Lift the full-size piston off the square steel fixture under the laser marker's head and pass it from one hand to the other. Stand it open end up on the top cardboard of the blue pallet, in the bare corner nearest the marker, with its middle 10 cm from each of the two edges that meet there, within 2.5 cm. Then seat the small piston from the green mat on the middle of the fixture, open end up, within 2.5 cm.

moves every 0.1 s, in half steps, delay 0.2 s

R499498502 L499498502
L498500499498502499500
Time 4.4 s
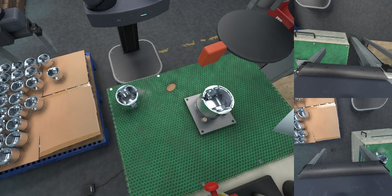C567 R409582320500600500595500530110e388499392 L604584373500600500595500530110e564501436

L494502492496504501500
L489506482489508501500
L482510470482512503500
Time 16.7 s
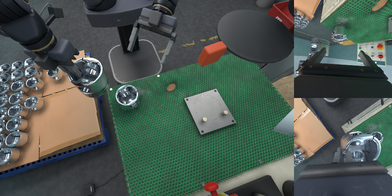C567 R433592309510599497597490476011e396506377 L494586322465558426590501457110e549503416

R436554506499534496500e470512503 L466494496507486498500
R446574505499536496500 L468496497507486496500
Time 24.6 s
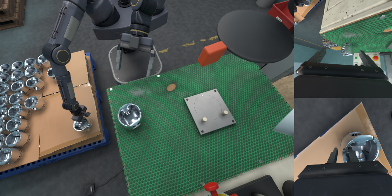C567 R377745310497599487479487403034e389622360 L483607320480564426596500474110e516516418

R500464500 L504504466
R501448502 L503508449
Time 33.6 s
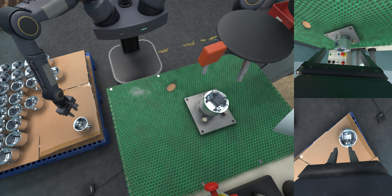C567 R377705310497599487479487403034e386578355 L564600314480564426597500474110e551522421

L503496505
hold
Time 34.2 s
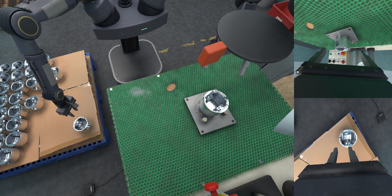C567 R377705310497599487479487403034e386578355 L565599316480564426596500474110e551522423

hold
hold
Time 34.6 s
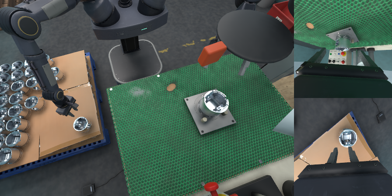C567 R377705310497599487479487403034e386578355 L564599316480564426596500474110e551522423

hold
hold
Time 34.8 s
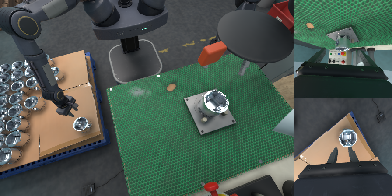C567 R377705310497599487479487403034e386578355 L564599316480564426596500474110e551522423

done
